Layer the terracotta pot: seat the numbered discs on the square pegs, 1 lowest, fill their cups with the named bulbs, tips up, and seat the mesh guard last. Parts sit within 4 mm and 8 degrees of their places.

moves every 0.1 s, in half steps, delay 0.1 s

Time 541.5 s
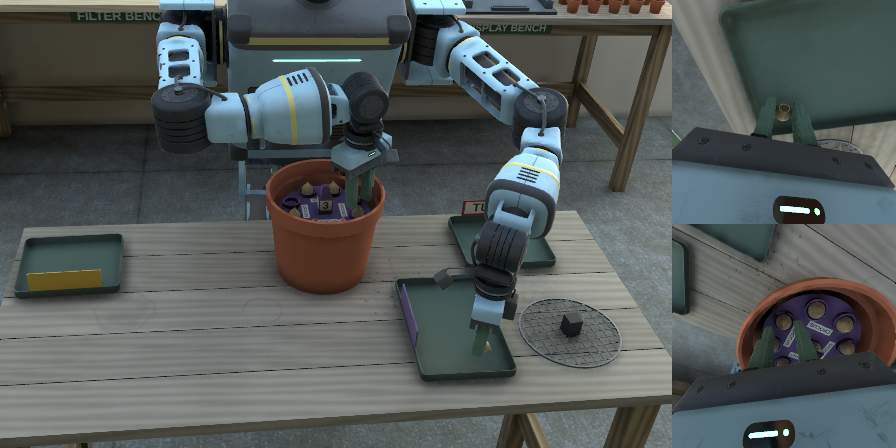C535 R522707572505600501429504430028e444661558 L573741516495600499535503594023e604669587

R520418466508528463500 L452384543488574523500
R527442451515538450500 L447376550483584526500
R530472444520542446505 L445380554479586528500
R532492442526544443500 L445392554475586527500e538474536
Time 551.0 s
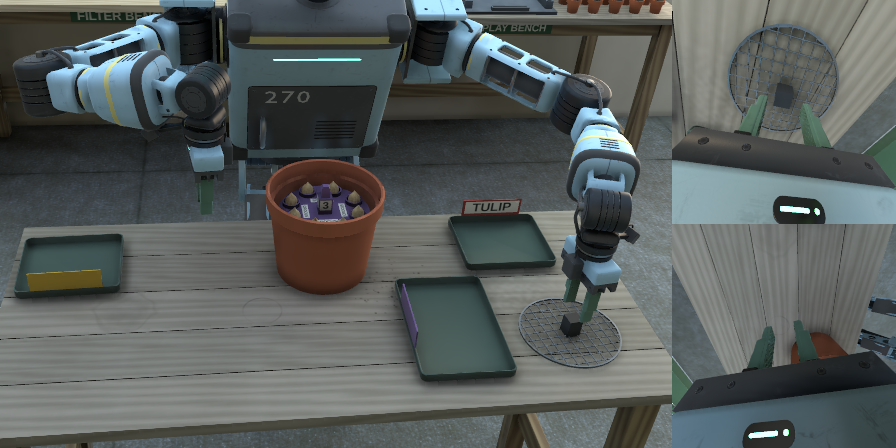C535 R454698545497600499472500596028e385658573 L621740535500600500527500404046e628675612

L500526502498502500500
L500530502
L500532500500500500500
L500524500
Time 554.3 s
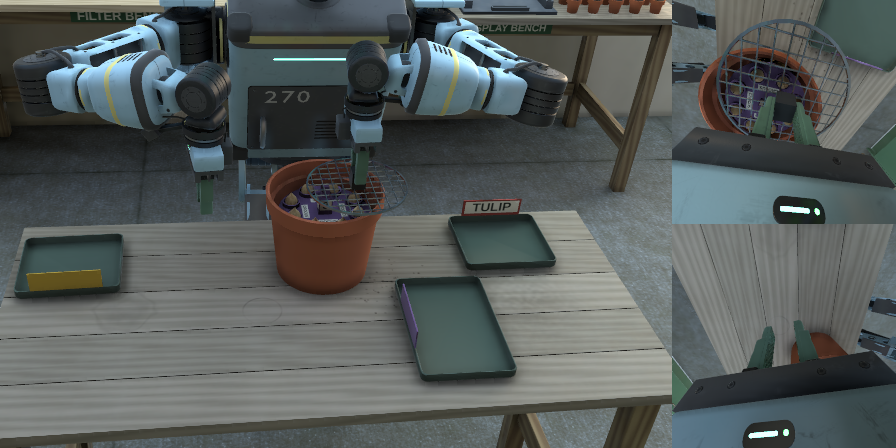C535 R454698545497600499472500596028e385658573 L514697574501600500516500401025e588655579

L454500517
L479500508
hold
hold
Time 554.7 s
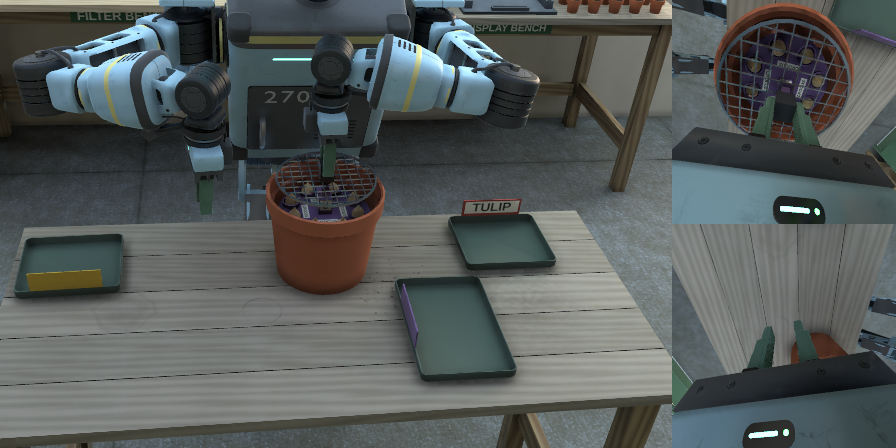C535 R454698545497600499472500596028e385658573 L505697577501600500515500401025e582655577

hold
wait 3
L502500498500502500500
L502502498
L502508500
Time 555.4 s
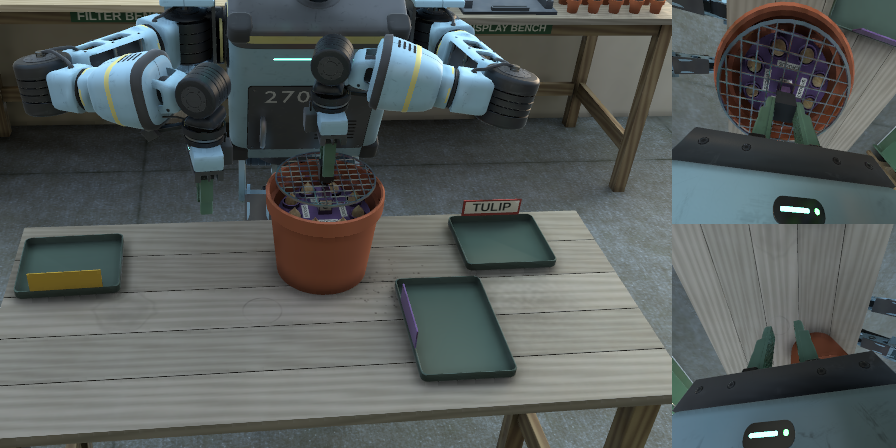C535 R454698545497600499472500596028e385658573 L505697577500600500514500401025e582655577

L500514500
L500520500
L500524500
L500526500
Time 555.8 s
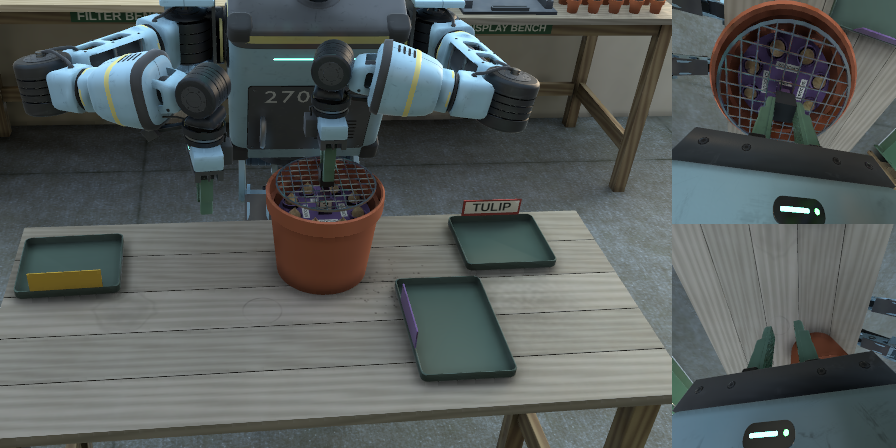C535 R454698545497600499472500596028e385658573 L506701577501600500514500401025e582658577

L500526500
L500522500
L500516500
L500510500
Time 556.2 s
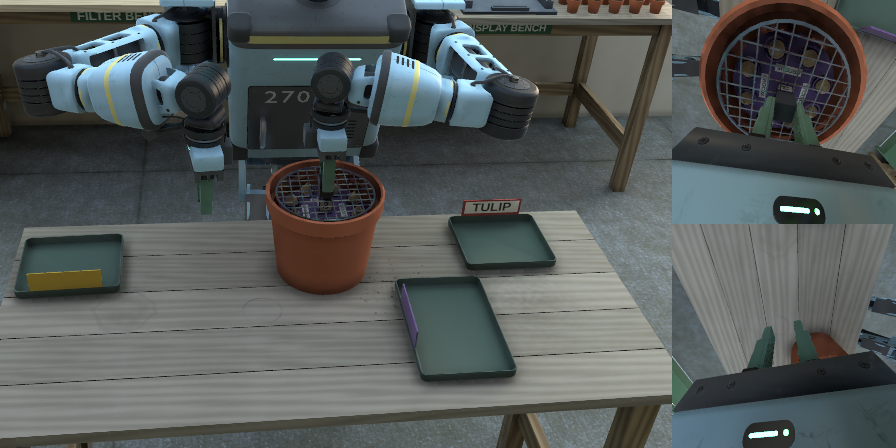C535 R454698545497600499472500596028e385658573 L506706577500600500514500401025e583661577

hold
hold
L500506500502500500515
hold
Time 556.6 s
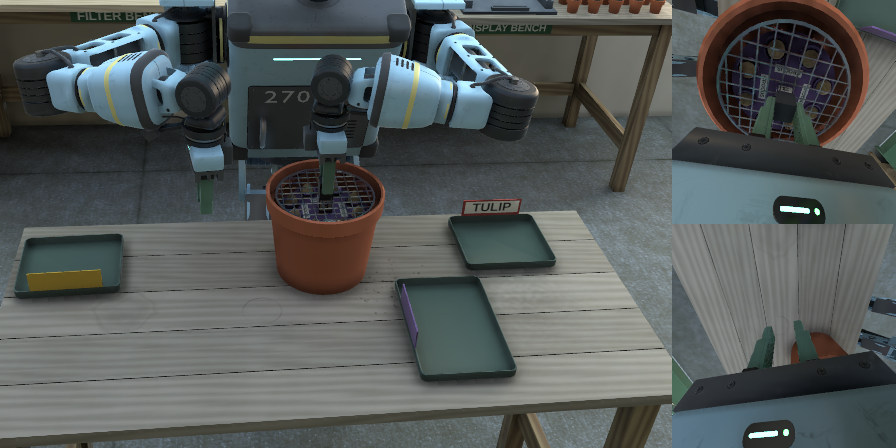C535 R454698545497600499472500596028e385658573 L506707577500600500514500401025e583661577

hold
hold
L500494500
L500484500
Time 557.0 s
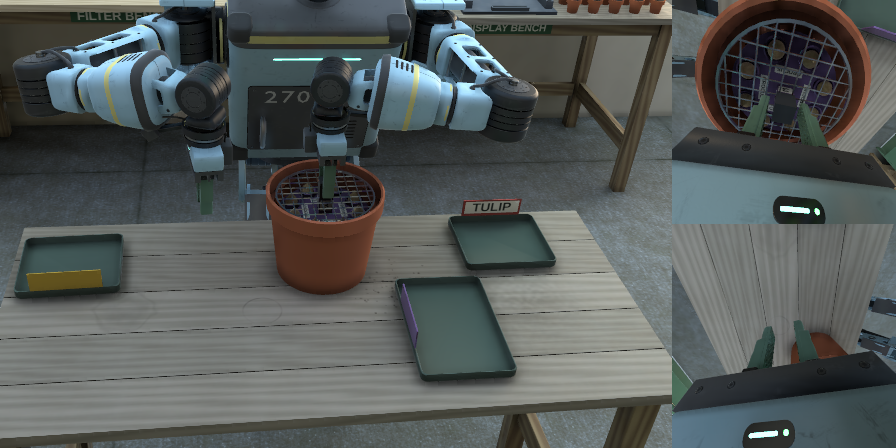C535 R454698545497600499472500596028e385658573 L506707577501600500514500401040e583661577

L502464496
L505438491
L519430474
L539442450e536450516
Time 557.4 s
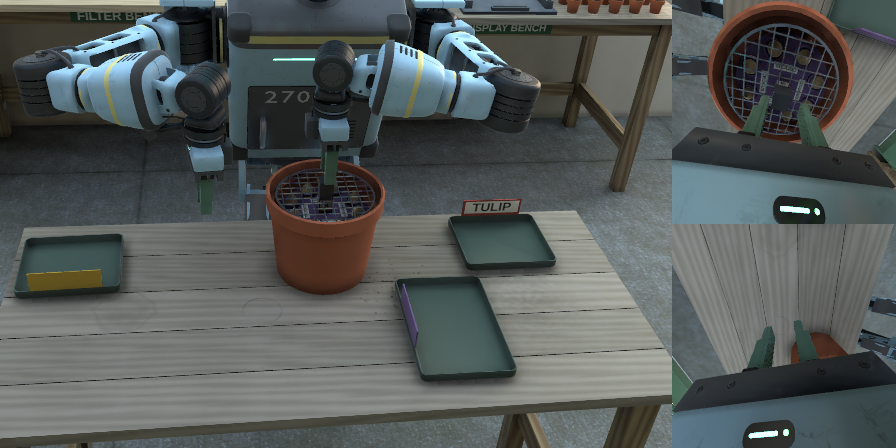C535 R454698545497600499472500596028e385658573 L508696574501600500514500401040e584655577

L554464426e545454521
L565484409498500502500e547480521
L570498402
L572500400
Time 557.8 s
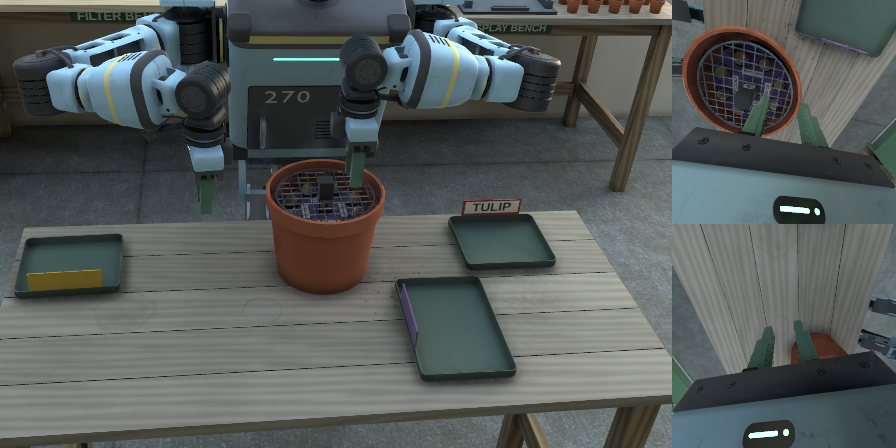C535 R454698545497600499472500596028e385658573 L519691558500600500514500401040e591649581

L570508404
L563522415
L547532435
L530536459
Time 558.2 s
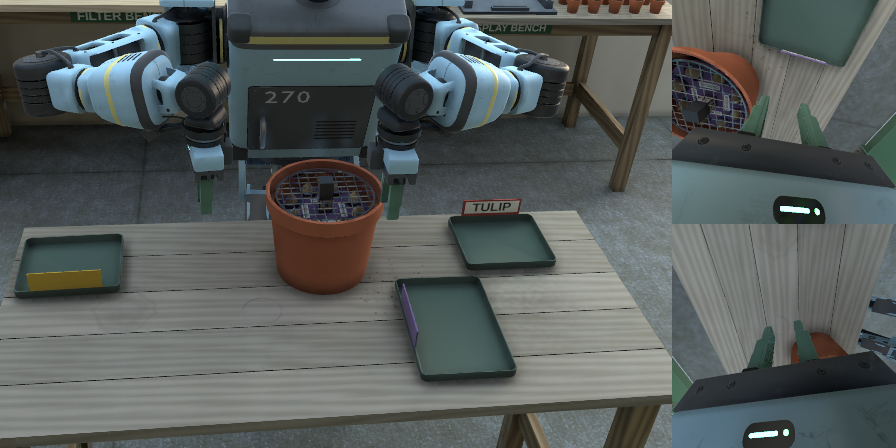C535 R454698545497600499472500596028e385658573 L534695537499600501514501401040e596653582

L514528480
hold
hold
L498500500
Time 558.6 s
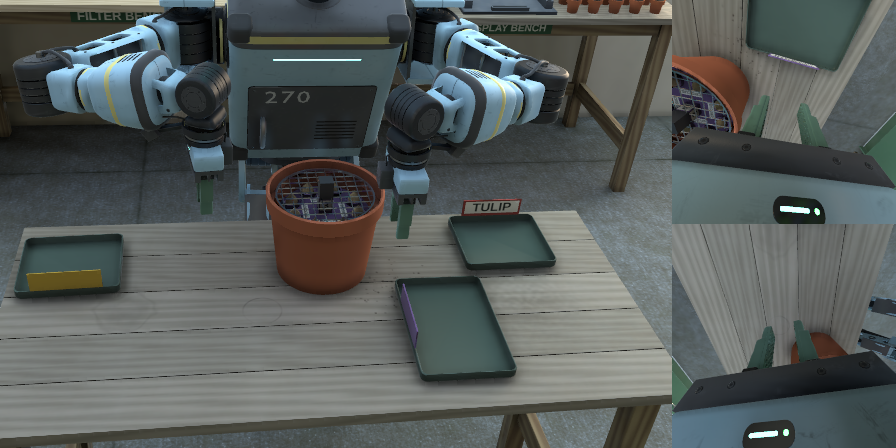C535 R454698545497600499472500596028e385658573 L536698534500600500514500401040e596655582

hold
hold
hold
hold
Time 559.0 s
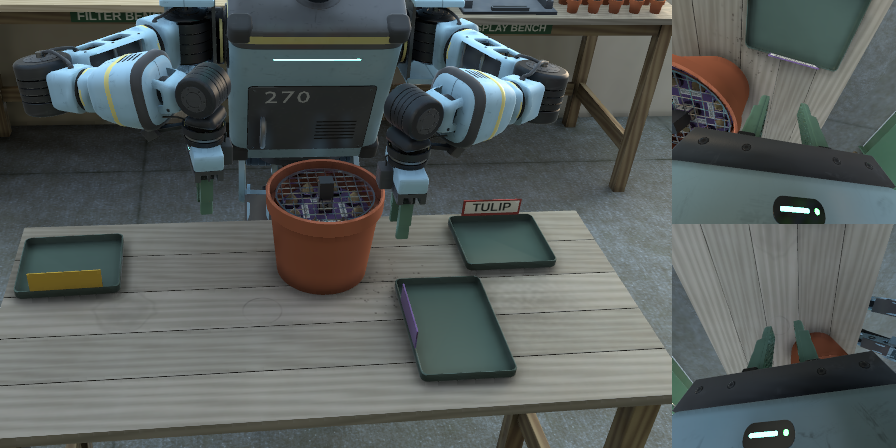C535 R454698545497600499472500596028e385658573 L536698534500600500514500401040e596655582

L500500500
hold
hold
hold
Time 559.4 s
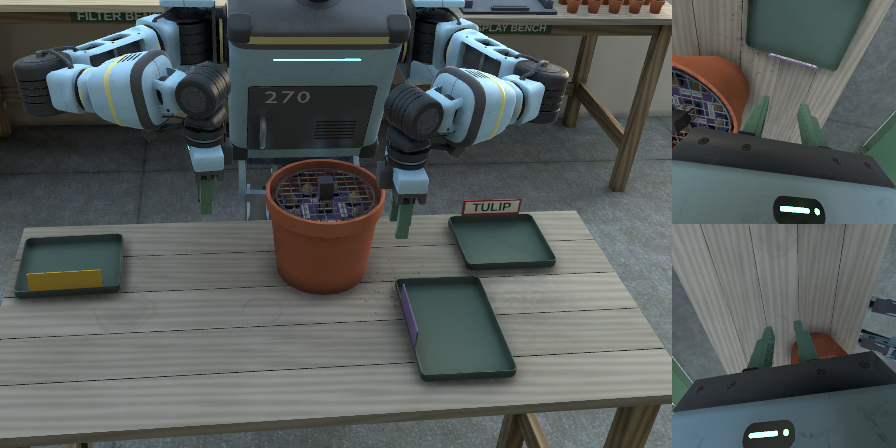C535 R454698545497600499472500596028e385658573 L536698534500600500514500401040e596655582

done
